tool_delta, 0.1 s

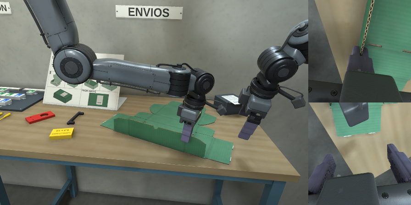R 290 284 537, -4 95 32, 33 -29 90, 94. L 123 373 586, -11 99 1, 44 4 90, 3. Base. Camera 435, 1 38 92, 100 -3 0

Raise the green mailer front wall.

R501500500 L501500502500500500540 B500500500
